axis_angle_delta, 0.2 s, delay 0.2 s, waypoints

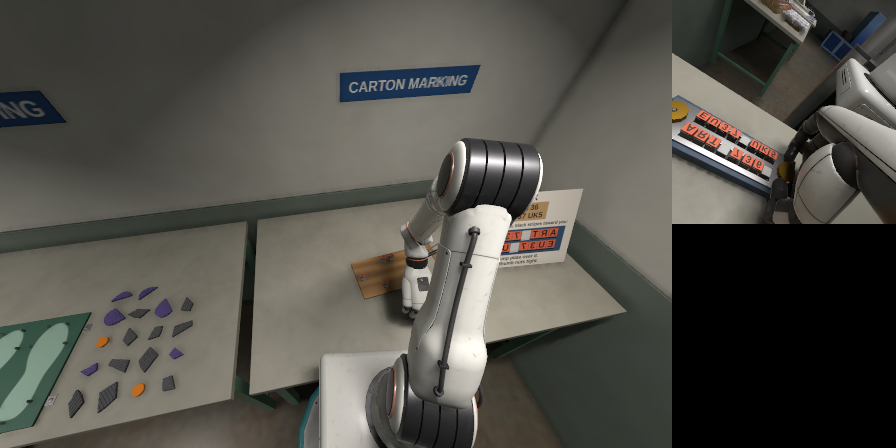R 333 -144 22, -2 -1 -100, -100 -6 2, 16, tips 26 40 154, 24 92 156, 9 63 92, -14 61 82, -32 58 74. Base. Camera 20 152 826, 67 -3 -74, -5 -100 0

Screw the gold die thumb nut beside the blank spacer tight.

position: 0.0 0.2 0.2; rotation: -0.02 0.01 1.00 4.0; gripper: 2.5; thumb: -0.4 -0.6 0.1; index: -0.1 0.6 0.1; middle: -0.1 -0.1 1.2; ring: 0.0 -0.3 1.0; little: 0.2 -0.3 0.8
base: 0.0 0.0 0.0
